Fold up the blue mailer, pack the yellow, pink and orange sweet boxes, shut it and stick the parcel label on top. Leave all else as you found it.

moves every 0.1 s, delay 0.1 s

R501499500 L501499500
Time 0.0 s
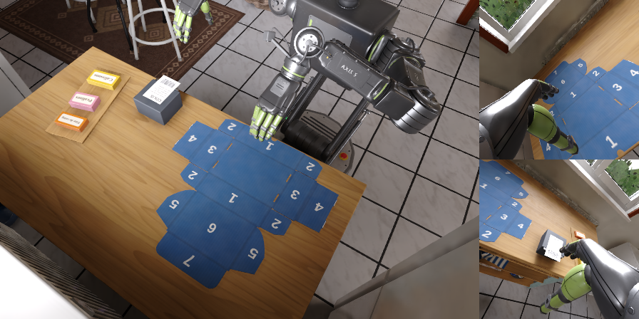C559 R465673475499600500432500426096t515488623i521606624m504606625r487607622l472604602e494633568 L520673383500600500567500575096t515512623i521394624m504394625r487393622l472396602e603650372

R501497500 L501497500
R501492500e500493500 L501493500e500494500
R502486499e500486500 L501486500e501487500
R502480499e500481500 L501480500e501481500
R501476500e501479500 L502476499e500479500
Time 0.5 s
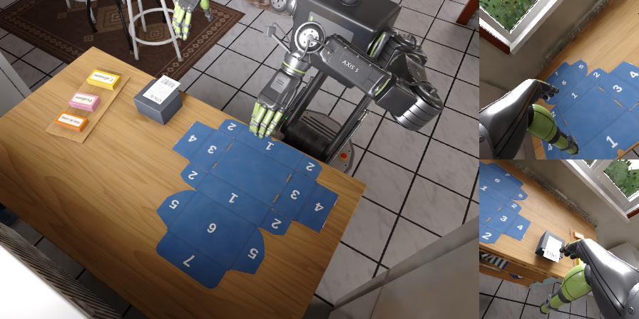C559 R465669475499600500432500426096t515488623i521606624m504606625r487607622l472604602e495630568 L520669383500600500567500575096t515512623i521394624m504394625r487393622l472396602e603647372

R501473500e501477500 L502474500e500478501
R501475500e500478499 L501476500e500478501
R501478500e500479500 L501478500e500479500
R501479500e500479500 L501479500e500480500
R502478500e500479500 L501479500e500479500
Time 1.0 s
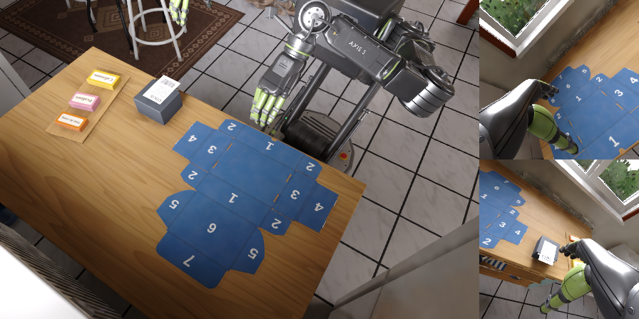C559 R465656475500600500432500426096t515488623i521606624m504606625r487607622l472604602e495618568 L520656383500600500567500575096t515512623i521394624m504394625r487393622l472396602e602635373

R502478500e500479500 L502479499e501479500
R502478500e500479500 L502478499e501479500
R501479500e499480500 L502479500e500480500
R501478500e499479500 L501478500e500479500
R501477500e500478500 L501478500e500479500
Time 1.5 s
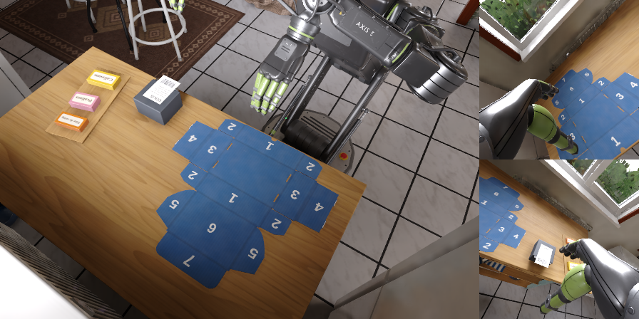C559 R465644475500600500432500426096t515488623i521606624m504606625r487607622l472604602e495607568 L520644383500600500567500575096t515512623i521394624m504394625r487393622l472396602e602623373

R502477500e500478500 L502478500e500479500
R502478500e500479500 L502478500e500479500
R502481500e499480500 L502481500e501480499
R502487500e498484501 L502487500e501484499
R502493500 L502493500
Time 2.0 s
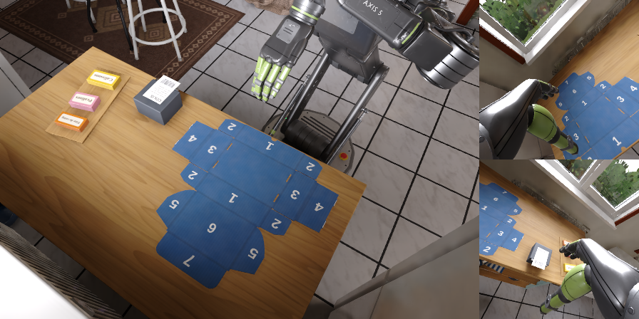C559 R465633475499600500432500426096t515488623i521606624m504606625r487607622l472604602e495594568 L520633383500600500567500575096t515512623i521394624m504394625r487393622l472396602e603610372

hold
hold
hold
hold
hold
L501499500 B502501509
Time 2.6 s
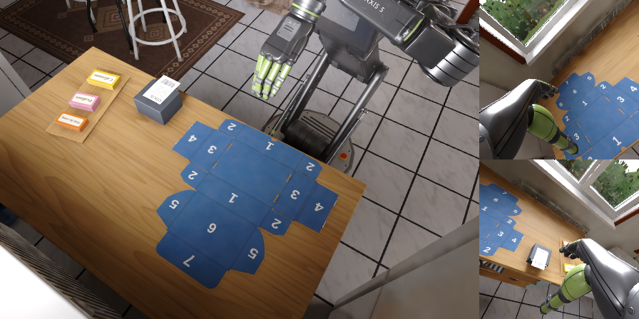C559 R465633475499600500432500426096t515488623i521606624m504606625r487607622l472604602e495594568 L520633383500600500567500575096t515512623i521394624m504394625r487393622l472396602e603610372

B506504525
B510507542
B512509550
B511509546
B508506532
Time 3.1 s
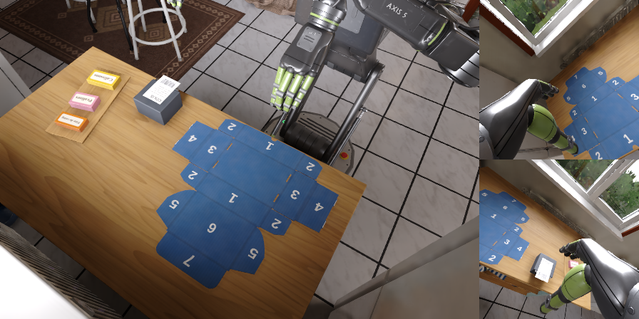C559 R467633458499600500441500419096t515488623i521606624m504606625r487607622l472604602e486593553 L531633372500600500558500581096t515512623i521394624m504394625r487393622l472396602e615610370

B503502514
hold
hold
hold
hold
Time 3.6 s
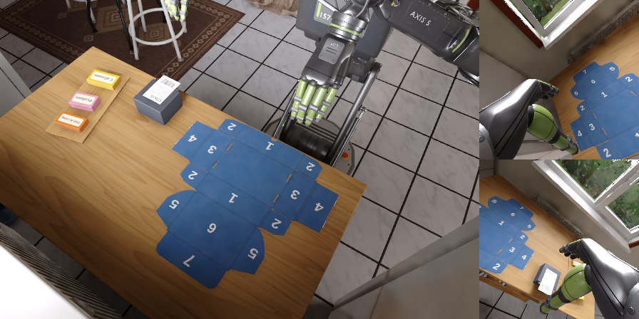C559 R469633449499600500446500416096t515488623i521606624m504606625r487607622l472604602e482594545 L538633367500600500553500585096t515512623i521394624m504394625r487393622l472396602e622610369

hold
R502499498
hold
hold
hold
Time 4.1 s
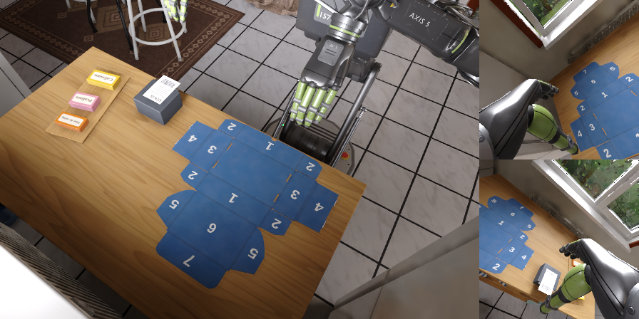C559 R469633448499600500446500416096t515488623i521606624m504606625r487607622l472604602e482593545 L538633366500600500553500585096t515512623i521394624m504394625r487393622l472396602e621610369

hold
Li499500500m500508500r500502501
Li497500500m500530494r500525500l501510505
Li495500500m501552474r501555484l504540505
Lm502550454r502558458l507562483
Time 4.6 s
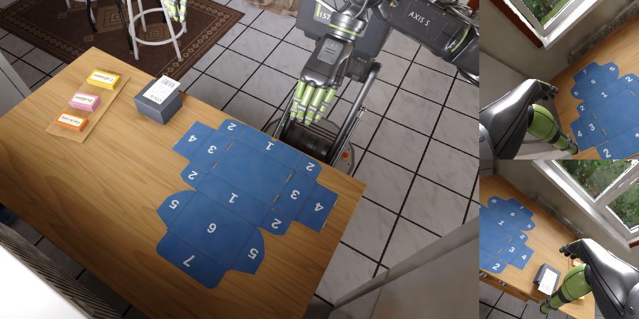C559 R469633448499600500446500416096t515488623i521606624m504606625r487607622l472604602e482593545 L538633366500600500553500585092t515512623i519394624m504417622r487411623l473403606e621610369

Li497500500m502528458r502536447l506550456
Lr501511464l503522457
Lr501501486l500501478
Lr500499497l500499494
Lr500500498l501500498
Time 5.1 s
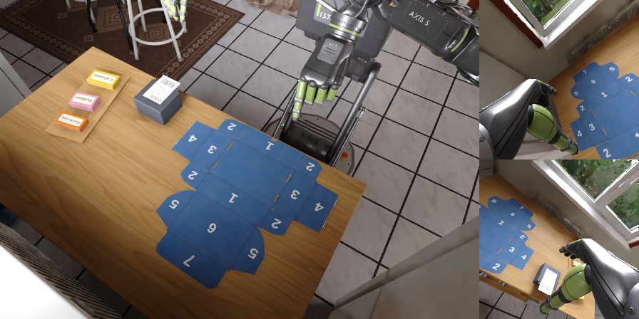C559 R469633448499600500446500416096t515488623i521606624m504606625r487607622l472604602e482593545 L538633366500600500553500585072t515512623i515395624m506456575r490460568l479462564e621610369

Ri499500500m500491500r500498500 Ll501500498
Ri497500500m500470494r500475500l501490505
Ri495500500m501448474r501445484l504460505 Ll500500498
Ri495500500m502451454r502442458l507438483
Rm502472458r502464448l506450456 Ll500500499
Rr501489464l503478457
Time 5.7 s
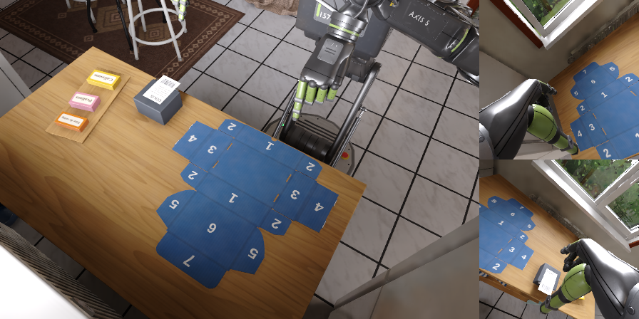C559 R469633448499600500446500416075t515488623i516605624m505552598r488551603l476560605e482593545 L538633366500600500553500585072t515512623i515395624m506456575r490460566l479461560e621610369

Rl500499478
Rr500501496l500501494
Rr501500498l501500498
Rl501500498
R500499500
R497498500498499500500l500500498
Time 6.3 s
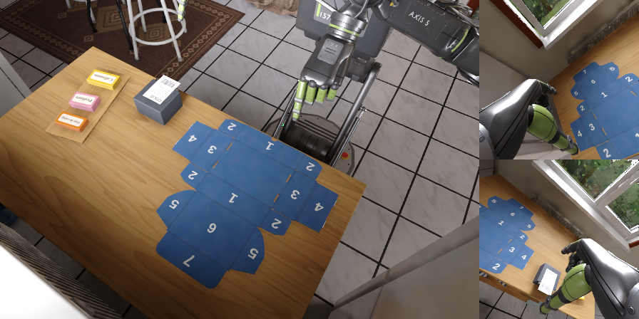C559 R469633448499600500446500416072t515488623i515605624m506543575r490540566l479538562e482593545 L538633366500600500553500585072t515512623i515395624m506456575r490460566l479461560e621610369

R493497500497499500500
R489496499496499501500l500500499
R484496499495498501500e490519503
R480496499493498501500e487527504
R477498499492498501500e486531503
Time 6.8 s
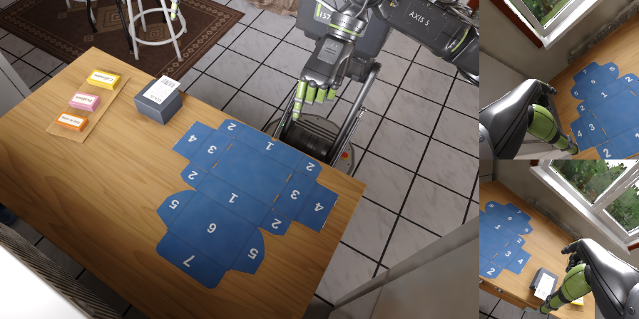C559 R463632447499600494447495415072t515488623i515605624m506543575r491540566l479539560e479599546 L538633366500600500553500585072t515512623i515395624m506456575r490460566l479461560e621610369

R474499498492498502500e485534501
R472502498492498502500e485538500
R470505497491498502500e485542496
R469509495491497502500e486545494
R468515492492497502500e486547488
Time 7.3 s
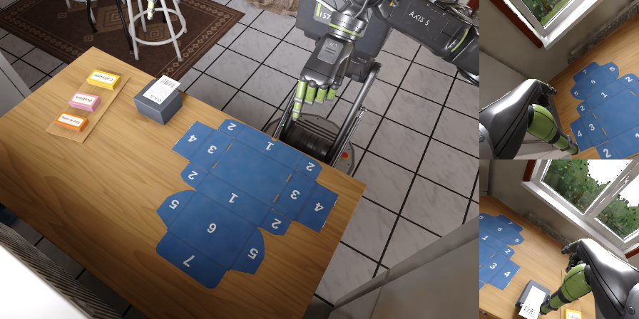C559 R448633445497598479451480415072t515488623i515605624m506543575r491540566l479539560e471619546 L538633366500600500553500585072t515512623i515395624m506456575r490460566l479461560e621610369

R469519489493498502500e486549483 L502499500
R471525486494498501500e489550479
R475528481494497502500e491549473
R479532476495496502500e494549469
R484534472496495502500e497547465
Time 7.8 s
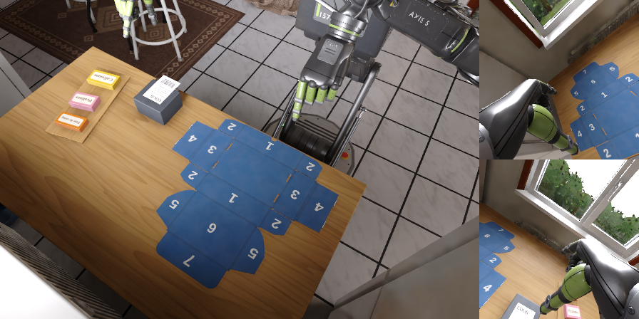C559 R431646438497594467456469416072t515488623i515605624m506543575r491540566l479539560e465645537 L538633366500600500553500585072t515512623i515395624m506456575r490460566l479461560e622610369

R490536467497495502500e500543461
R496536462498494502500e503540458
R503535459499493502500e505535457
R509533457500493503500e508531456
R514530456500493503500e510527456
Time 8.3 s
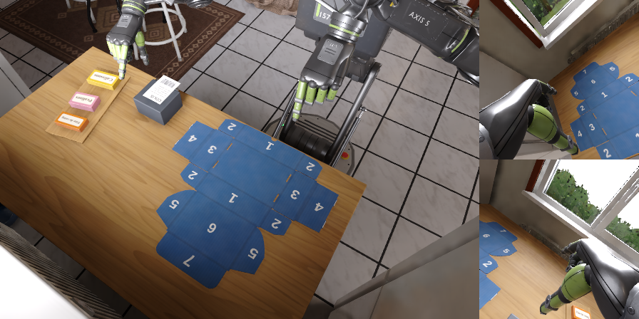C559 R426666419499593462467464413072t515488623i515605624m506543575r491540566l479539560e465668515 L538633366500600500553500585072t515512623i515395624m506456575r490460566l479461560e622610369

R518527455500492503500e512522457
R521524457500492504500e513518459
R524520459500492504500e514514462
R525516463501492504500e513511466
R524512467501493504500e512508469
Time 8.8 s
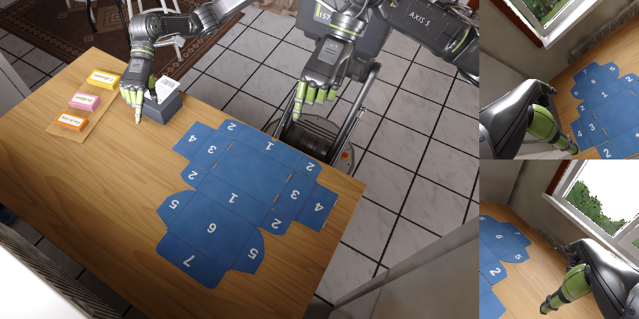C559 R437682393500593463484464408072t515488623i515605624m506543575r491540566l479539560e473680489 L538633366500600500553500585072t515512623i515395624m506456575r490460566l479461560e622610369

R522509472500494503500e512506474
R519506478500495503500e510504479
R515504483500496502500e508502483
R511502489500497501500e506501488
R507500494500498501500
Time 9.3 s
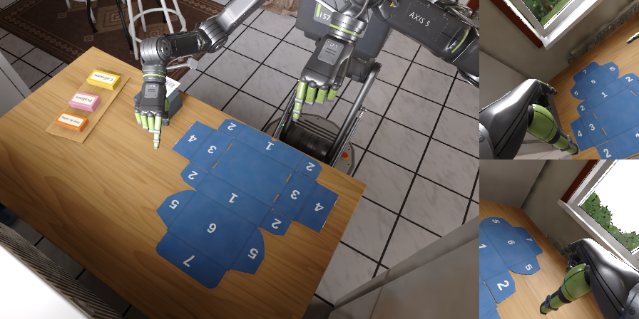C559 R446687381499593464495464407072t515488623i515605624m506543575r491540566l479539560e478682480 L538633366500600500553500585072t515512623i515395624m506456575r490460566l479461560e622610370

hold
hold
hold
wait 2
R502498502
hold
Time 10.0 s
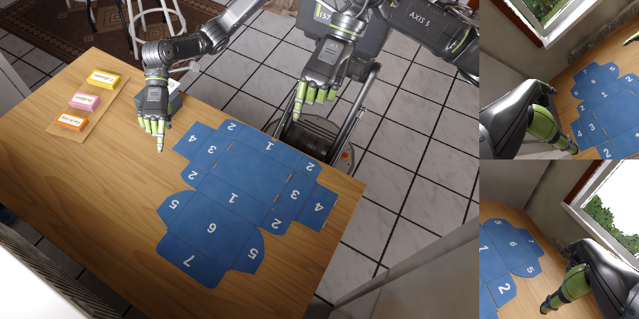C559 R448687379499593464497464407072t515488623i515605624m506543575r491540566l479539560e479682479 L538633366500600500553500585072t515512623i515395624m506456575r490460566l479461560e622610369

hold
hold
hold
R501500500t500508502i500486502 L501511493499503502500t500492501i500512501
R501502500t500512502i500483502 L502523484497506503500t500488501i500516501
R502504500t500512501i500485501 L504533476496507504500t500486501i500514501
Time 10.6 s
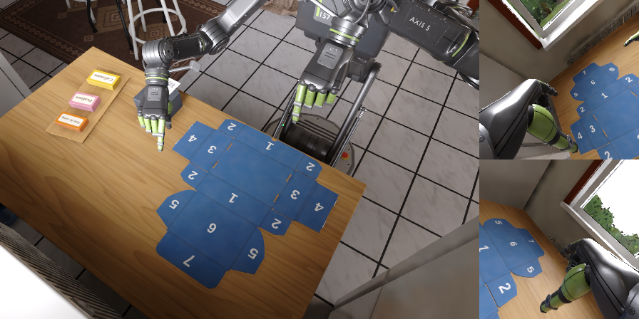C559 R448688380499593464497464407058t515495625i515593626m506543575r491540566l479539560e479683479 L538638363498600498557503582058t515505624i515407625m506456575r490460566l479461560e625614368

R502504500t500510500i500489500 L504537474496508505500t500487500i500513500
R501505501t500509500i500489500 L503539473495509505500t500487500i500512500
R501506501t500510500i500496500 L503539473495509505500t500488500i500504500
R501507501t500510500i500496500 L503539474495509506500t500495500i500504500e523528499
R501507501t500500499 L503539474495509506500t500497500e522524501
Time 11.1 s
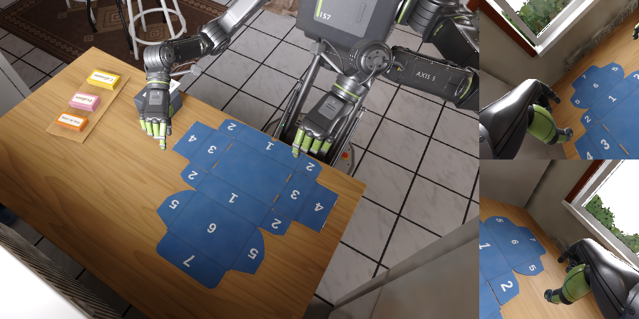C559 R448691379499593464497464407037t515509625i515580626m506543575r491540566l479539560e479684480 L539657349490599491568513572034t515487624i515420625m506456575r490460566l479461560e634627366

R501507501501500500500t500505499i501487498m500500498r499501499l500501499 L503539473495510505500t500501500i500501500
R501507501t500502500i500499500m500500499r499500500 L503539473495509505500t500492499i500508499m500500499r500500499l500499499
R500504501t500504500r500500501 L502538473495509506500t500498500i500501500r500500501
R500506501t500502500m500500501 L502539473496509506500t500492499i500507499m500500499r500500499
R500505501 L502539473496509506500t500502500i500496500m500500501r500500501
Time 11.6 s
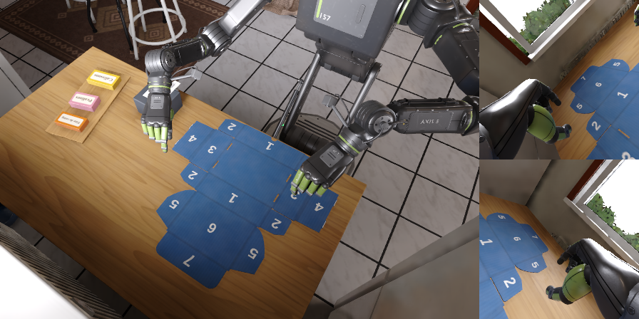C559 R448695380499594465497465406031t515514624i515577626m506543573r490540566l479540559e480686480 L539679334478597486578526558027t515482624i515425625m506456574r490460566l478461559e644640367

R501504501 L503538474495509505500m500500501e502517503
R501503501 L503532478495508505500e500511502
R500502501 L501523483496506504500
L501513492
hold
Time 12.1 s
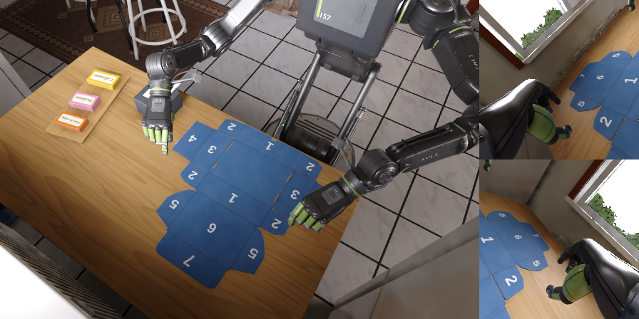C559 R448698380499594465497465406030t515515624i515578626m506543574r490540566l479540559e481686481 L540696322469594483583535544030t515484624i515422625m506456575r490460566l478460559e645648368

L500498501500500501500
L500498501
hold
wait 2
L500498502
L500498503
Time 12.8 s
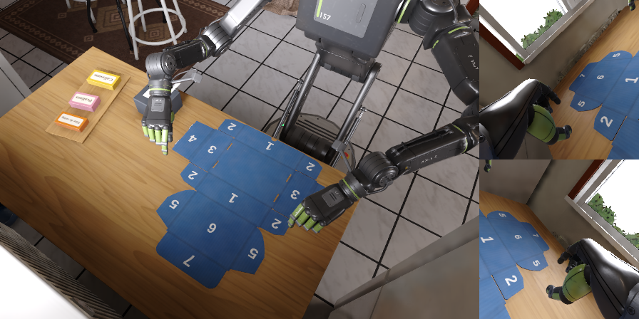C559 R448698380499594465497465406030t515515624i515578626m506543574r490540566l479540559e481686481 L540697322468593483582536544030t515484624i515422625m506456575r490460566l478460559e645648368

hold
hold
hold
Le500504501
Le498513502
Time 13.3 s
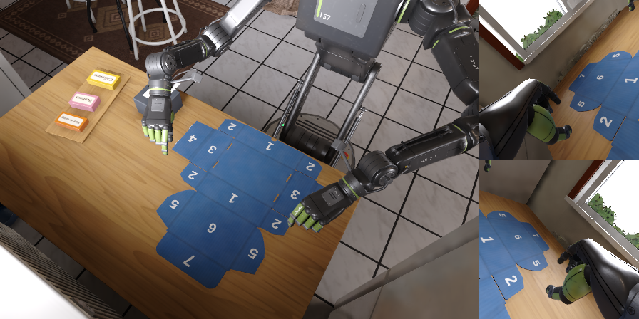C559 R448698380499594465497465406030t515515624i515578626m506543574r490540566l479540559e481686481 L540696322468593483582536544030t515484624i515422625m506456575r490460566l478460559e645649368

Le499522505
Le498524506
Le496524506
Le496524507
L501499501e494525508
